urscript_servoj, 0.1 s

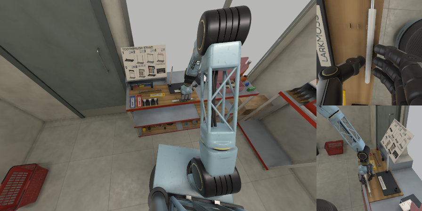R joints -15 39 -11 111 15 31 156, 681 68 60, 2 1 -100, -95 -30 -2, 16, tips 0 -21 176, 30 19 178, 0 19 178, -30 19 178. Torso joints 543. Base. Camera 12 214 843, 57 8 -82, 14 -99 0
servoj([-0.2585, 0.6743, -0.1955, 1.9314, 0.2591, 0.5384, 2.7202])
rq_move(228)
set_thumb([0.000, -0.021, 0.176])
set_index([0.030, 0.019, 0.178])
set_middle([0.000, 0.019, 0.178])
set_ring([-0.030, 0.019, 0.178])
set_torso([0.543])
set_base([0.000, 0.000, 0.0000])

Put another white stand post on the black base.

servoj([-0.2870, 0.6898, -0.2252, 1.9115, 0.2564, 0.5708, 2.7392])
set_thumb([0.000, -0.021, 0.175])
set_middle([0.000, 0.018, 0.178])
set_base([0.000, 0.000, 0.0001])
